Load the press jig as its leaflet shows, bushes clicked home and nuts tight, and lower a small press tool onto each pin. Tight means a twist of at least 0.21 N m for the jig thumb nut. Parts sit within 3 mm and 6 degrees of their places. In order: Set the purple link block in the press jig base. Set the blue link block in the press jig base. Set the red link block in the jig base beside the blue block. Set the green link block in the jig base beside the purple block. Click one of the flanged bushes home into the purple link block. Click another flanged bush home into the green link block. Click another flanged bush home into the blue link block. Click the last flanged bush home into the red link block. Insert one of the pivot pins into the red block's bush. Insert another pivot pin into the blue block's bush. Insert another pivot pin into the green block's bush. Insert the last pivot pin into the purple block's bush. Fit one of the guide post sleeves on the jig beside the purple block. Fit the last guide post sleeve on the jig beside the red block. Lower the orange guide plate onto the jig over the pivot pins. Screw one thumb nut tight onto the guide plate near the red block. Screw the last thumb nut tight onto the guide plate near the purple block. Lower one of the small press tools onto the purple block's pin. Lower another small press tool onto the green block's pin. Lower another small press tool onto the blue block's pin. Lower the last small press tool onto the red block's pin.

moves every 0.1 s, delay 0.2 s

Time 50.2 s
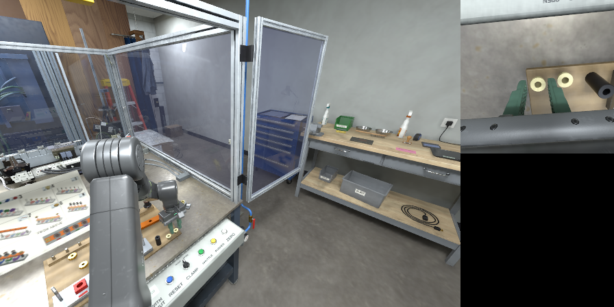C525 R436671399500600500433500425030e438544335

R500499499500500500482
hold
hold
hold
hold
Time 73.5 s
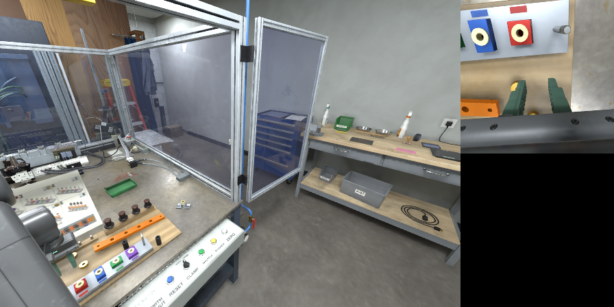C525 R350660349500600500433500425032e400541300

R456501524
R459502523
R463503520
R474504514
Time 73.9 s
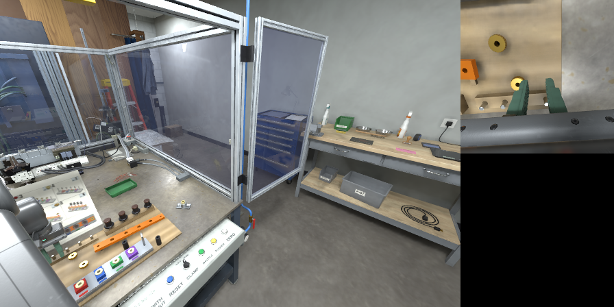C525 R331661359500600500433500425025e389553306

R485505508
R495502503
R499500501
hold
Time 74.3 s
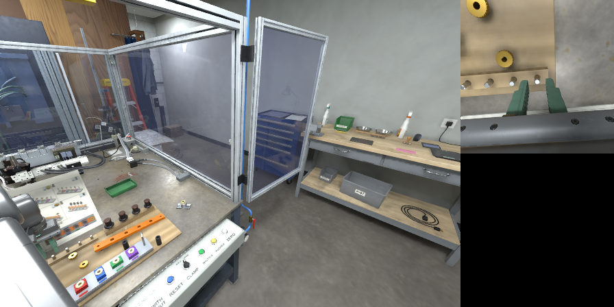C525 R323663364500600500433500425025e384560309

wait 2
R501502500
R501506500
R501510500
R501511499
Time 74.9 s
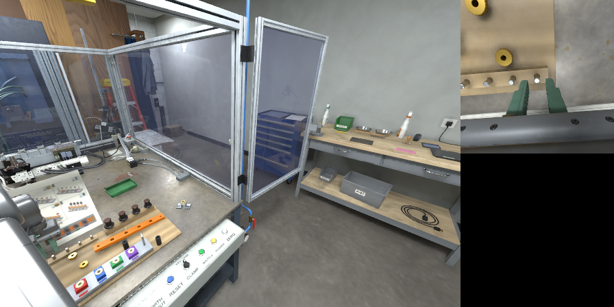C525 R323664364500600500433500425025e384560309

R501509499
R501507500
hold
R501501500
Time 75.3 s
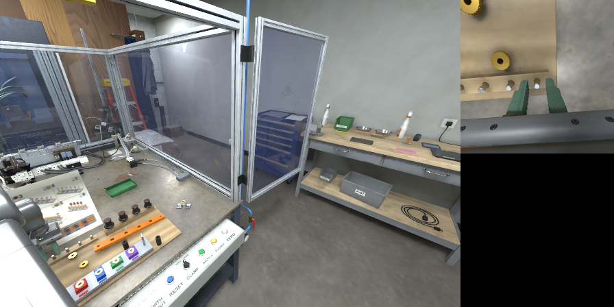C525 R323668364500600500433500425025e383562310

R501499499500500500475
hold
hold
hold
hold
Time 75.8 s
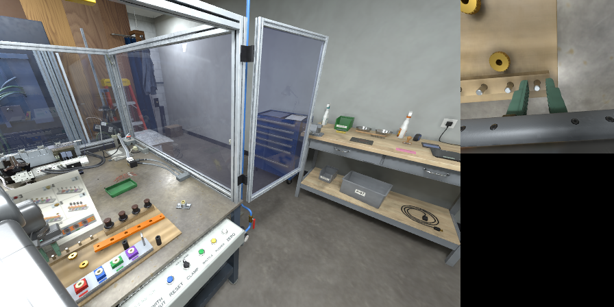C525 R323669364500600500433500425021e383562310

hold
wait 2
R500494500
R501489500
R502484499
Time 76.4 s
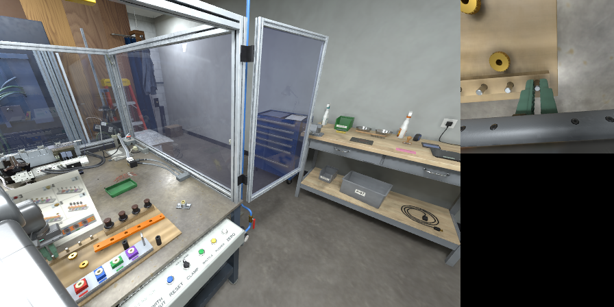C525 R323668364500600500433500425008e383562310

R505482497
R517479491
R530478484
R540481479
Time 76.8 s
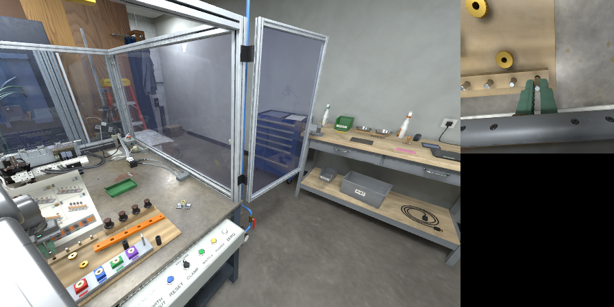C525 R326661362500600500433500425008e387556308

R544486476
R546491475
R547494474
R548496474
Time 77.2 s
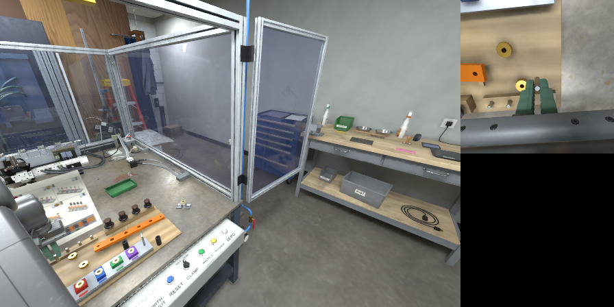C525 R344655353499600500433500425008e399542301

R547498475
R544500476
R539502478
R528504484
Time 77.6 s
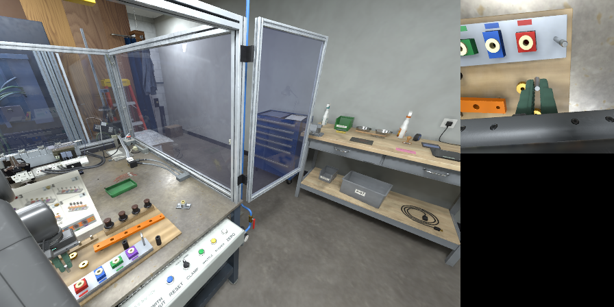C525 R363654342499600500433500425008e411532294

R517504491
R508503496
hold
hold
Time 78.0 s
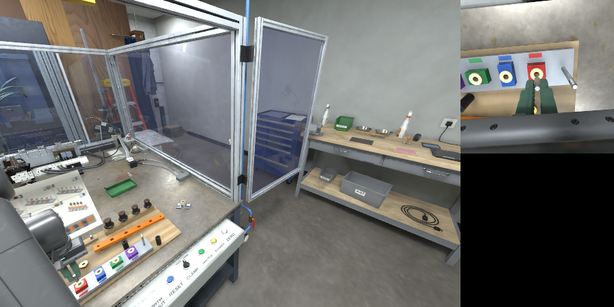C525 R372656338500600500433500425008e415529292

hold
R501503499
R501507499
R501508500
R501506500
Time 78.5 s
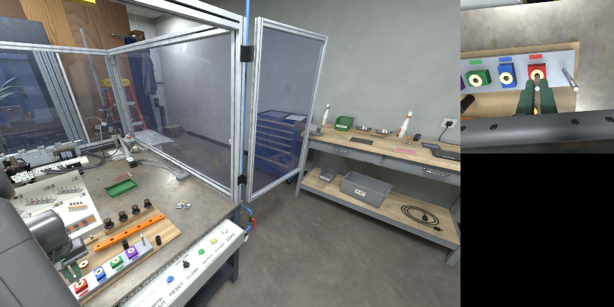C525 R372657338500600500433500425008e414530293

R501505500
R500506499
R500508499
R501510499
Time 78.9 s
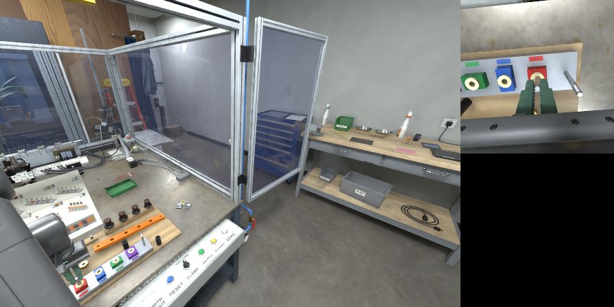C525 R372660338500600500433500425008e412531294

R501509500
R501506500
R501503500
hold
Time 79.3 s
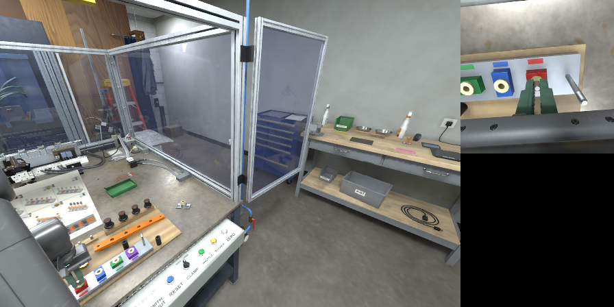C525 R372664338500600500433500425008e410532295

hold
R501501499500500500514
R501501499500500500510
hold
hold
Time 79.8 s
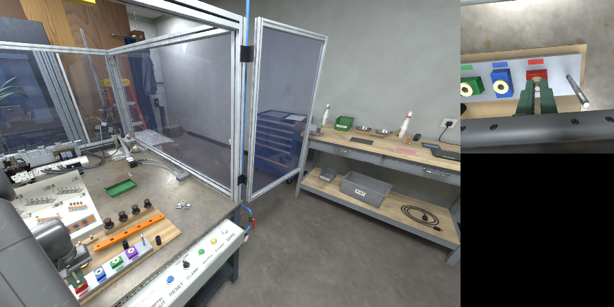C525 R372665338500600500433500425018e410533295

R500496500
R500491500
R494487505
R482487515
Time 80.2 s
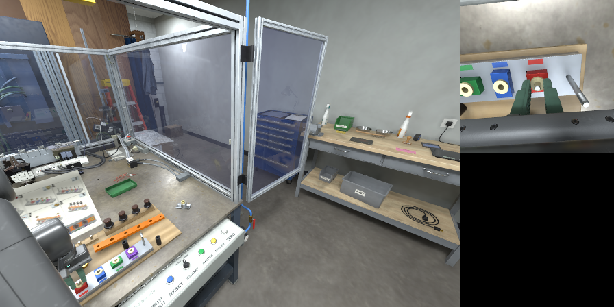C525 R372663338500600500433500425018e411532295

R471490524
R464494530
R461497532500500500507
R461499533
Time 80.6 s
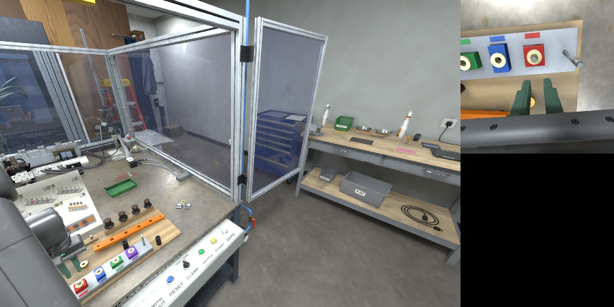C525 R360659347500600500433500425018e406536299

R461500533
R461501533
R462503531
R465505529
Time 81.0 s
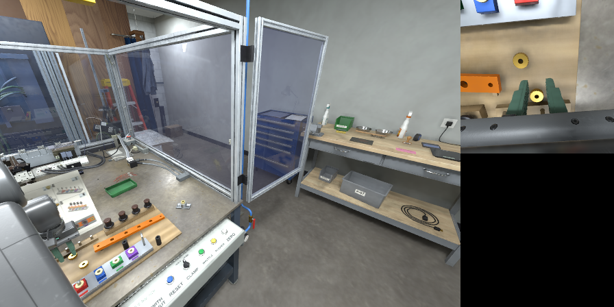C525 R343659361500600500433500425025e396547307

R472506523
R483507515
R492505507
R498502502
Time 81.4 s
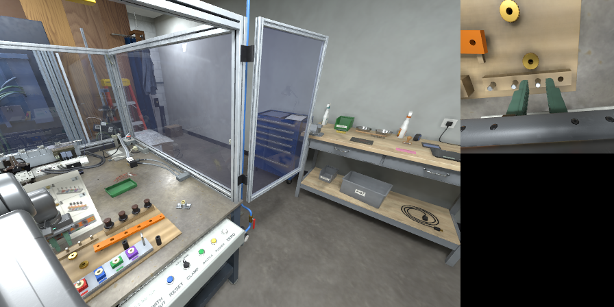C525 R331662371500600500433500425025e388558313

hold
hold
R501502500
R501506499
R501510499
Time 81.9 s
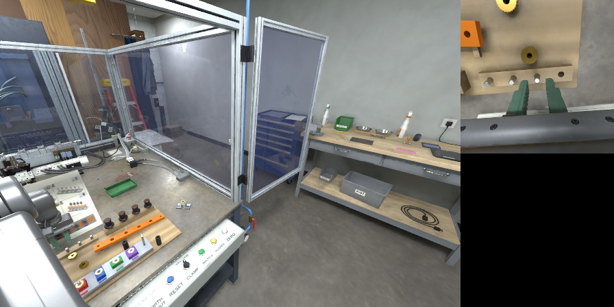C525 R330663372500600500433500425025e387559314

R500511499
R500510500
R501507500
hold
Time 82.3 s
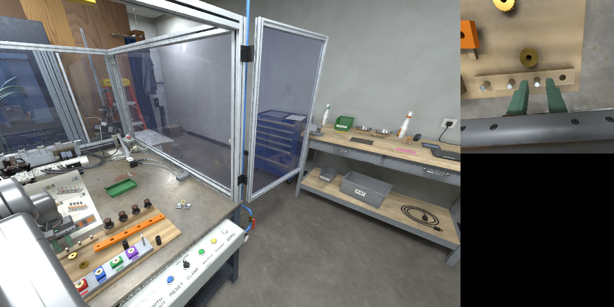C525 R330667371500600500433500425025e386562314

R501500499
R501499499500500500475
hold
hold
hold
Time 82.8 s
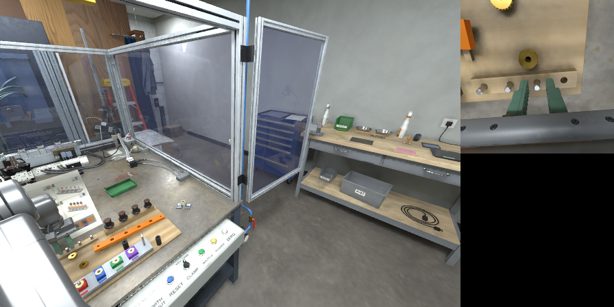C525 R330669371500600500433500425025e386562314

hold
hold
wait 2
R500495500
R501489500
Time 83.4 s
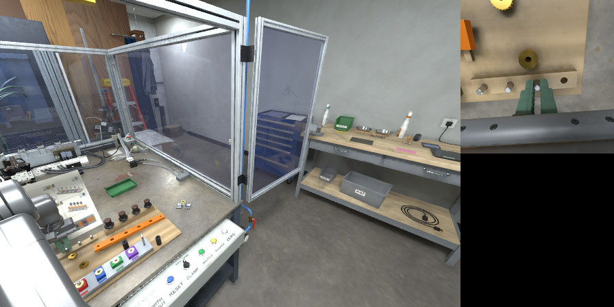C525 R330669371500600500433500425008e386562314

R502484499
R506481497
R518479491
R531478485
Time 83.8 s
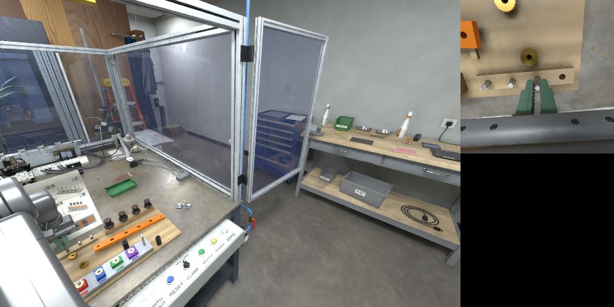C525 R331663371500600500433500425008e388559313

R541481481
R546486479
R548491477
R549494476
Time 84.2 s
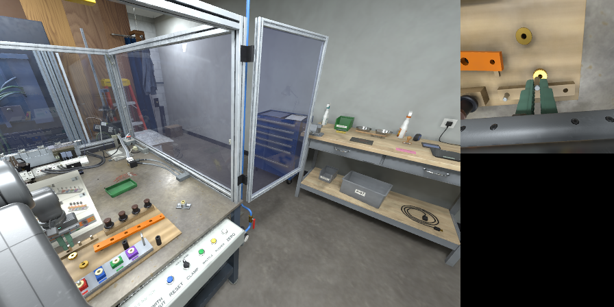C525 R347656364499600500433500425008e399545307

R549496477
R548498477
R546500478
R541502480
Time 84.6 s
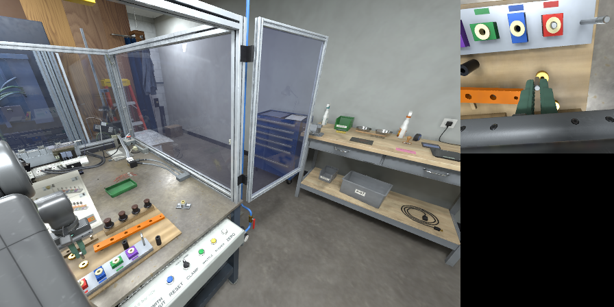C525 R367654354499600500433500425008e412533301

R530504486
R518505492
R508503496
hold
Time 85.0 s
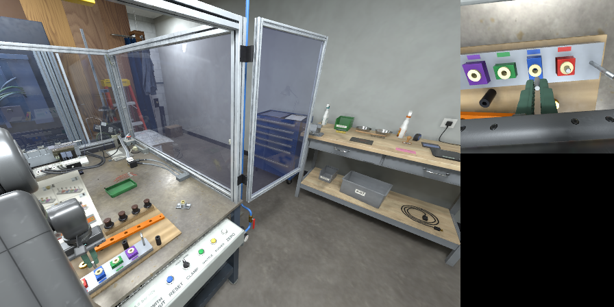C525 R380656348500600500433500425008e418529298

hold
hold
R501503500
R501507500
R501507499
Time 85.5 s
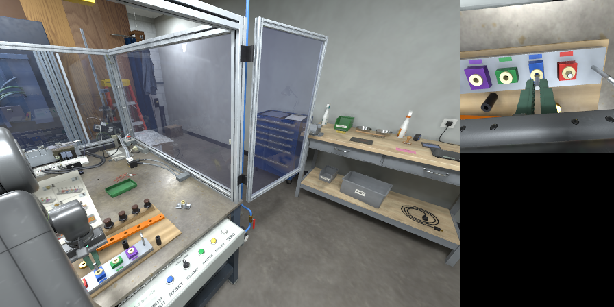C525 R381656348500600500433500425008e418529298

R500506499
R501506499
R501506500
R501508500
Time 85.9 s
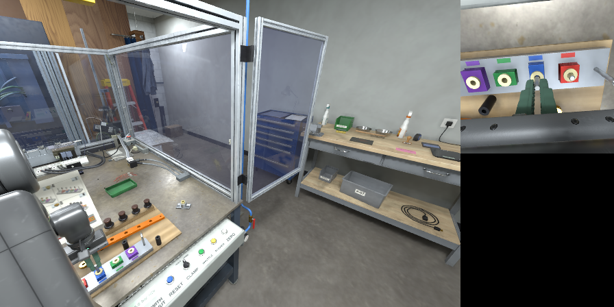C525 R381659348500600500433500425008e416531299

R501510499
R501509499
R500506499
R500503499
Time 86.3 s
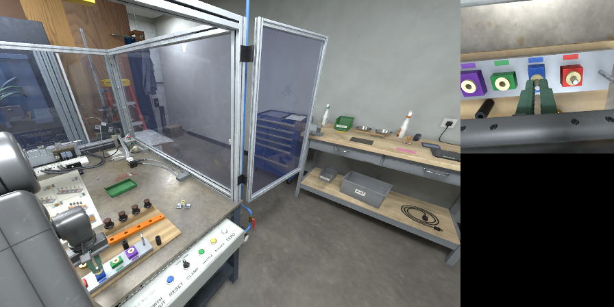C525 R381663348500600500433500425008e414532301

hold
hold
R501501499500500500514
R501501499500500500510
hold
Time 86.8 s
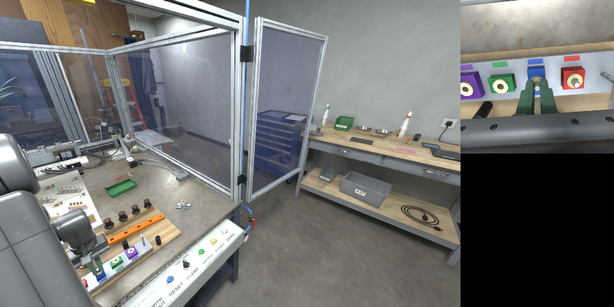C525 R381664348500600500433500425008e413533301

hold
R500496500
R500490500
R493486505
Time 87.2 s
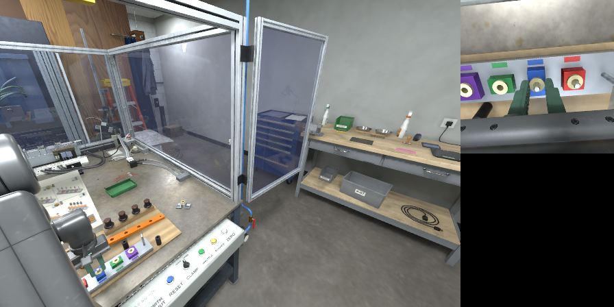C525 R381664348500600500433500425018e414533301

R481487514
R469491522
R462495527
R459497530500500500507
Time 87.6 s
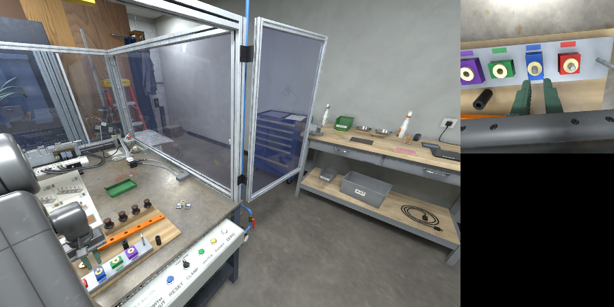C525 R373659353500600500433500425018e412534302

R458499531
R458500530
R458501529
R460503529
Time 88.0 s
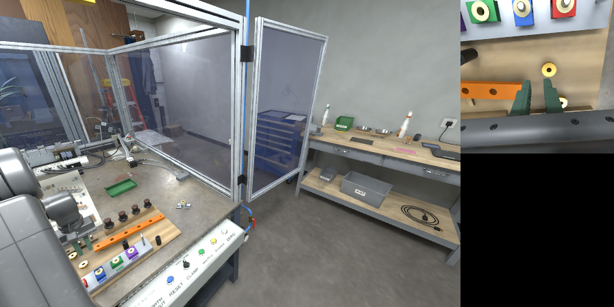C525 R355659366501600500433500425025e402544310

R464505527
R472506521
R482507513
R491505506
